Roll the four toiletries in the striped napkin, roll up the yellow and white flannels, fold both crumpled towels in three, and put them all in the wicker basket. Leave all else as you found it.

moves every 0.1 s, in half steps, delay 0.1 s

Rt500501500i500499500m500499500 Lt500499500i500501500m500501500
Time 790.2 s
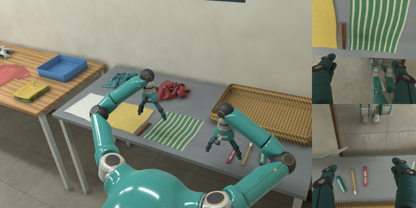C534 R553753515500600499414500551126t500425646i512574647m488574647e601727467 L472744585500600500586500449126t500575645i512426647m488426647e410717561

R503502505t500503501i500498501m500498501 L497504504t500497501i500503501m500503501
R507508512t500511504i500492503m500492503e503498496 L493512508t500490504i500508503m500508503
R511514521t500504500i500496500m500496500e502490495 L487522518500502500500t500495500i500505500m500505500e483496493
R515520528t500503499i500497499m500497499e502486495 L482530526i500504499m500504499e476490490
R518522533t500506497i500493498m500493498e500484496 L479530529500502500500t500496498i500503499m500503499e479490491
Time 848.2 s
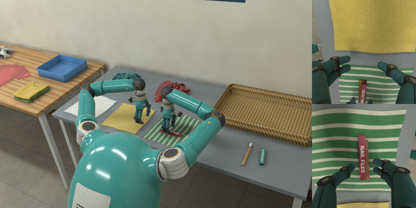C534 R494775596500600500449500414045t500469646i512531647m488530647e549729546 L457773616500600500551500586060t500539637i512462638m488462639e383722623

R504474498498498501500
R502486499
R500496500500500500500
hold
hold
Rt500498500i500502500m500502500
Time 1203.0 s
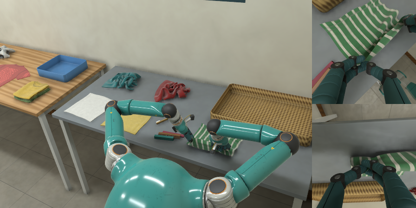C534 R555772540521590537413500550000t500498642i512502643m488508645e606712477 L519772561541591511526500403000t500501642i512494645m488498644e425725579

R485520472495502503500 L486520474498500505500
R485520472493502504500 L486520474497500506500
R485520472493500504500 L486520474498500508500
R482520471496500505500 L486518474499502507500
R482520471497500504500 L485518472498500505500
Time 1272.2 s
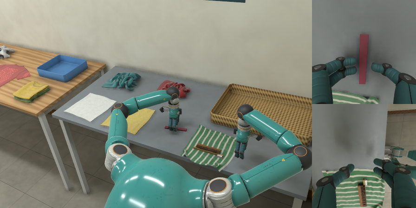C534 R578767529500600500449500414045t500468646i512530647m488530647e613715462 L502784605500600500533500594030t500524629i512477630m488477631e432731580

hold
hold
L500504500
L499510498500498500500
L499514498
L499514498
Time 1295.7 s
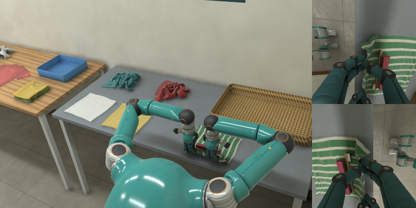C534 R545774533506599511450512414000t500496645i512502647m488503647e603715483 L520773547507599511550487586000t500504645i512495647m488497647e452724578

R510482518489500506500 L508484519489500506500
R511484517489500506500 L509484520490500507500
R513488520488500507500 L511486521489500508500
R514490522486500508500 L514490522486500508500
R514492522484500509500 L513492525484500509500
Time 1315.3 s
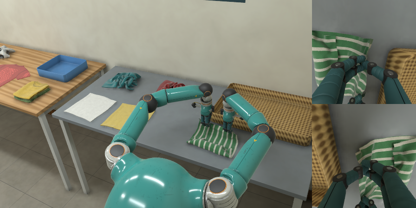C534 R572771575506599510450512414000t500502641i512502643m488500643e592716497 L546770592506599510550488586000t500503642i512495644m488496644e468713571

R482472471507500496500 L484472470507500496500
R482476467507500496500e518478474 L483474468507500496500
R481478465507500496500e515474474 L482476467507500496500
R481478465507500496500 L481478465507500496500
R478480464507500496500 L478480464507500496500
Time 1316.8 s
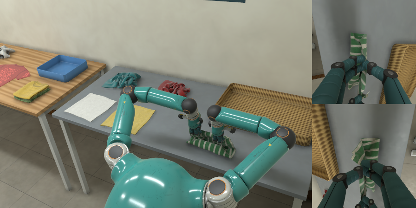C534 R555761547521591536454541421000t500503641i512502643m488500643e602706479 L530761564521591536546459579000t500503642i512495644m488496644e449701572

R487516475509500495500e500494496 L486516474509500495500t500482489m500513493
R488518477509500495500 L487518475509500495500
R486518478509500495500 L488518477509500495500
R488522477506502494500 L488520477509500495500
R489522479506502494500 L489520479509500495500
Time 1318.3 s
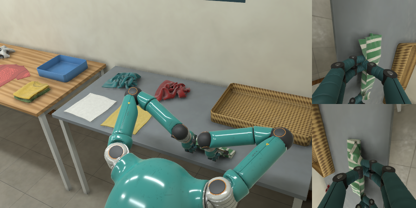C534 R548774535528582549458557429000t500503641i512501643m488500644e601710483 L522774551528582549542443571000t500502642i512495645m488496644e455704572

L499504498
L499502498
hold
hold
hold
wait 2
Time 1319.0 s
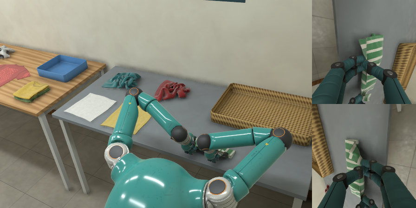C534 R548775534528582550458557429000t500503641i512501643m488500644e601711484 L522774550529582550541442571000t500502642i512495645m488496644e455704572

hold
hold
hold
hold
hold
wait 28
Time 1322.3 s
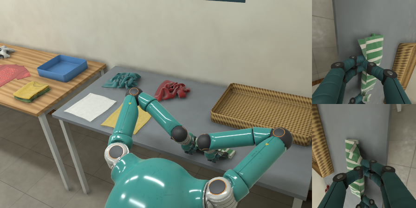C534 R548775534528582550458557429000t500503641i512500643m488500644e601711484 L522774550529582550541442571000t500502642i512495645m488496644e455704573

hold
hold
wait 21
R499502498501500497500 L500502500
R498504496 L499504498
R497506495 L495506496
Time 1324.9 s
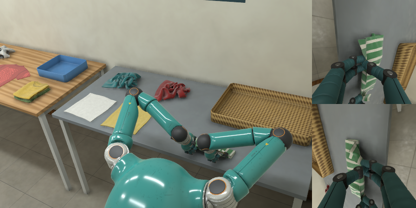C534 R547775534529582550459558429000t500503641i512500643m488500644e601711484 L522775550529582550541442571000t500502642i512495645m488496644e455704573

R496506493 L495506496
R496508493 L497508495
R496510493 L498510496497500499500
R497512495498500501500 L498512496
R499512498 L499512498498500501500
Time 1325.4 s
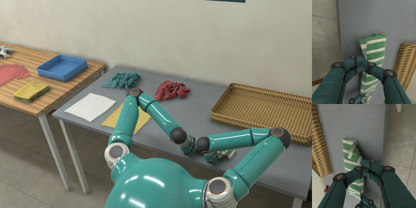C534 R547777532529582550459558429000t500503641i512500643m488500644e601712485 L521777549529582549541443571000t500502642i512495645m488496644e455706573

R500512500498500501500 L500512500
R501512502498500501500 L501512502498500501500
R502512504498500501500 L502512504
R502510504498500501500 L502510504498500501500
R502510504498500501500 L502510504
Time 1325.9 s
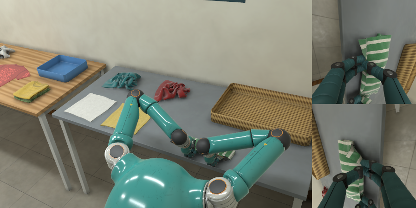C534 R547781533529583548458556428000t500503641i512500643m488500644e601714486 L521780549528583548542444572000t500502642i512495645m488496644e456708574

R503510505498500501500 L503510505498500501500e500500500
R503508505 L503508505
R504506503 L502506504
hold
hold
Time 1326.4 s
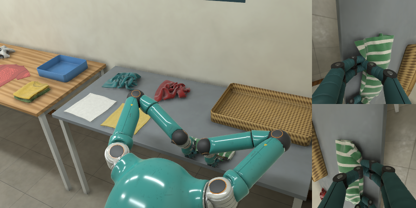C534 R547783534528583547458555428000t500503641i512500643m488500644e601715486 L522782551528584547542445572000t500502642i512495645m488496644e456709574

hold
R500500500
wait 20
Rm500487493
hold
hold
hold
hold
hold
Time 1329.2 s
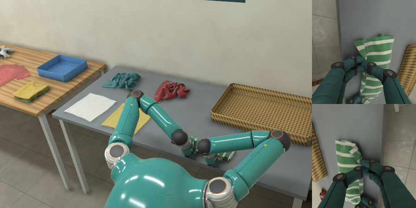C534 R547783534528583548458555428000t500503641i512500643m488500644e601715486 L522782550528584547542445572000t500502642i512495645m488496644e456709574

hold
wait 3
R500500500495500503500 L500498500495500503500
R499498498489500506500 L499498498490500507500t500483490
R497496499485500510500t500507495i500495497m500493496 L499496498485500510500t500489494i500510496m500508496
R497496499480500513500t500496501i500504501m500502500 L500496500481500510500t500502500i500500499m500499500
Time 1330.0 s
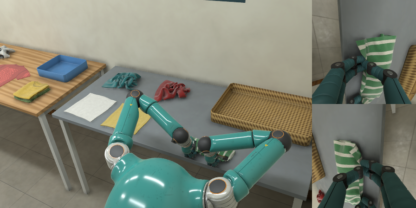C534 R547783533525587542456548424000t500503641i512500643m488500644e602715484 L521782550524588541544452576000t500502642i512495645m488496644e454708574

R499496498478500514500t500483505i500514504m500513503 L500496500479498511500t500512503i500492502m500491502
R499496498478500514500t500487505i500510504m500509503 L501496497477500512500
R499498498478500514500t500482505i500515504m500514503 L500498496477500512500t500516503i500488502m500487502
R497500499477500512500t500488504i500509503m500507502e501494497 L499500498477500512500t500507501i500494501m500494501
R497502499477498512500t500490501i500509500m500509500 L497502499477500512500t500506500i500494500m500494500
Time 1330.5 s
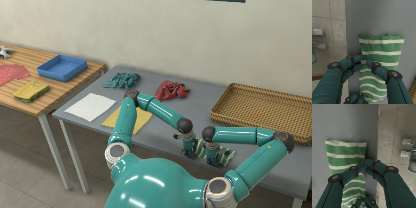C534 R546782532513597522451526417010t500486645i512513647m488513647e603714482 L521781549513597522548474584016t500518646i512484647m488484647e451709575

R499502498479498511500t500497500i500503500m500503500 L497502499478500514500t500503500i500496500m500496500
R498502496480500513500t500494500i500507500m500506500 L498502496480500513500t500503500i500496500m500496500e503504501
R497502495482500512500t500497500i500504500m500503500 L499504494481500510500t500504500i500496500m500496500
R495502491484500509500t500495500i500505500m500505500 L495504491484500509500
R494502489486500508500 L492502489486500508500i500498500m500498500
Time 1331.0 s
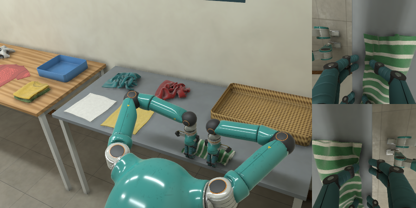C534 R545783531503600505450505414023t500480646i512519647m488519647e604715482 L520782547502600504550495587026t500522645i512479647m488479646e451712576

R493502488489500506500i500503500m500503500 L493500488491500505500
R492502486495500503500 L493502488495500503500
R492500486i500501500 L492502486
R493498488 L493498488
R493494492 L495492491
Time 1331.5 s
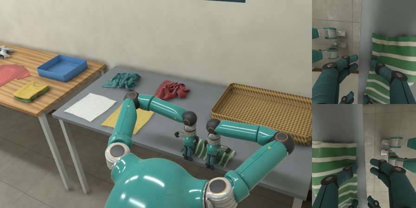C534 R543783527500600500450500414028t500477646i512522647m488522647e604716482 L518782544500600500550501587028t500523645i512478647m488479646e451712576

R496488493 L497488495
R498488496 L498488496
R499492498 L499490498
R500496500
hold
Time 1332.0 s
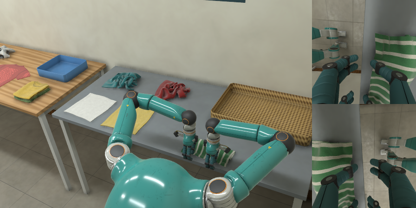C534 R543781526500600500450500414028t500477646i512522647m488522647e604715482 L517780543500600500550501587028t500523645i512478647m488479646e451711576

hold
R499492503t500498500i500501500m500501500 L496492502i500499500m500499500
R500482504t500496500i500504500m500504500 L494482506t500502500i500498500m500498500
R500472509 L491472509
R500466513t500497500 L489466513t500503500i500497500m500497500
R500466521t500496500i500504500m500504500 L486466521
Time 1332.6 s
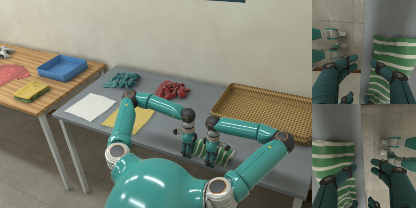C534 R543776528500600500450500414034t500474646i512525647m488525647e603712482 L516775544500600500550501587031t500525645i512477647m488477646e448708575

R499472528t500496500e488484511 L484468529502502499500t500502500i500497500m500497500
R500482538500502500500t500494500i500506500m500506500e483488518 L479476541
R501490547500504500500t500497500i500503500m500503500 L476482552t500502500i500498500m500498500
R502498554t500494500i500507500m500507500 L474488557m500498500
R503500555502502499500t500497500i500504500m500504500 L477488558t500503500i500498500m500498500e465496498
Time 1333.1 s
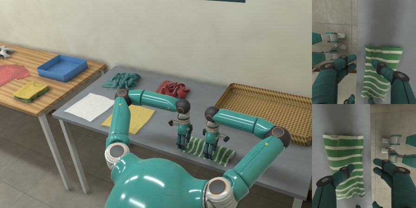C534 R543771537500600499448499414045t500468646i512531647m488531647e599711488 L511768555500600500551500586037t500527646i512474647m488474647e438707576

R502500554502504499500t500493500i500507500m500507500 L477490558t500502500
R502500554t500497500i500503500m500503500 L474490557t500502500i500498500m500498500
R502502554500502500500t500493500i500507500m500507500 L474492557i500498500
R502502554500502500500t500497500i500503500m500504500 L476490556t500502500m500498500
R502500542t500494500i500506500m500506500 L480492547t500501500
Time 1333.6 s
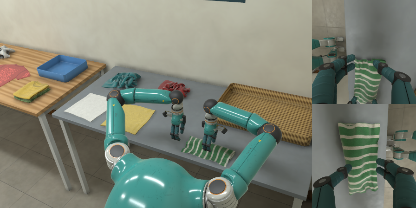C534 R544771552500600499446499416060t500461646i512538647m488538647e592713496 L504766571500600500551500586042t500530646i512471647m488471647e429708575

R502500529502502499500 L487494534
R500500516 L493498517
hold
hold
hold
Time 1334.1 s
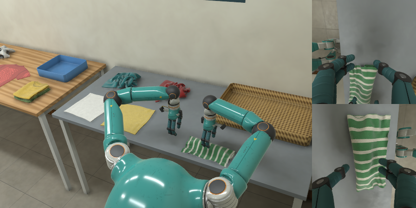C534 R544771558500600500445500416069t500456646i512542647m488542647e590714498 L502765577500600500551500586044t500531646i512471647m488470647e427708575

R500506500e503498496
R501512502e500500500
R501520502e501508502
R500528500e504514500
R498530501501500502500e504514500
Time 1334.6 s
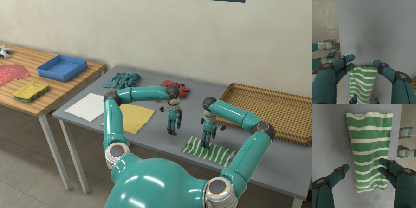C534 R544776558500600500445500416069t500456646i512542647m488542647e590715498 L502765577500600500551500586044t500531646i512471647m488470647e427708575

R498526501
R500520500
R500516500
R500514500
R500514500
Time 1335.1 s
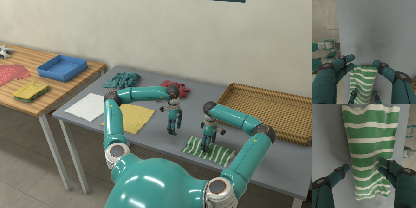C534 R544781558500600501445500416069t500456646i512542647m488542647e591718498 L502765577500600500551500586044t500531646i512471647m488470647e427709575

R500512500
R500510500
hold
hold
hold
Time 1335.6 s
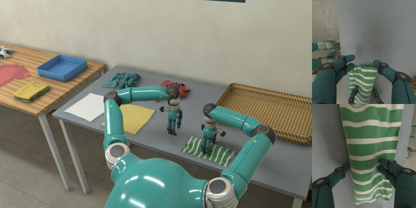C534 R544783558500600501445500416069t500456646i512542647m488542647e591719498 L502765577500600500551500586044t500531646i512471647m488470647e427709575

Rt500501500i500499500m500499500
Rt500505500i500496500m500497500
Rt500501500i500499500m500499500
Rt500505500i500497500m500496500
Rt500501500m500498500
Rt500504500i500497500m500498500
Rt500503500i500497500m500497500
Ri500498500
Rt500505499i500496499m500495499
Rt500505499i500496499
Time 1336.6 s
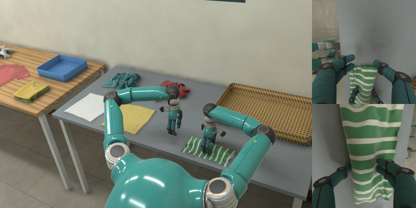C534 R544783558500600501445500416058t500463646i512537647m488537647e591719498 L502765577500600500551500586044t500531646i512471647m488470647e427709575

Rt500505499i500496499m500496499
Rt500504500i500496500m500496500
Rt500503500
Rt500503500i500497500m500497500
Rt500503500i500497500m500497500
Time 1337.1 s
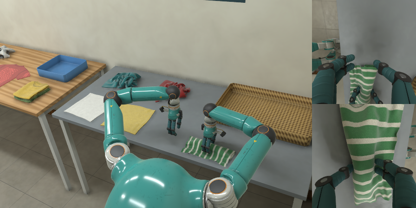C534 R544783558500600501445500416046t500469645i512532646m488532646e591719498 L502765577500600500551500586044t500531646i512471647m488470647e427709575

Rt500503500i500497500m500497500
Rt500503500i500497500m500497500
Rt500503500i500497500m500497500
Rt500503500i500497500m500497500
Rt500503500i500497500m500497500
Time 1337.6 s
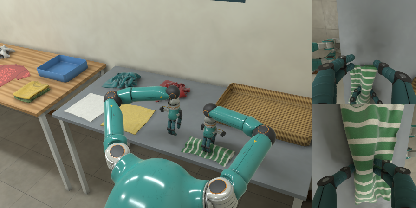C534 R544783558500600501445500416038t500473645i512528646m488528646e591719498 L502765577500600500551500586044t500531646i512471647m488470647e427709575

Rt500503500i500497500m500497500
Rt500503500i500497500m500497500
Ri500497500m500497500
Rt500503500i500497500m500497500
Ri500497500
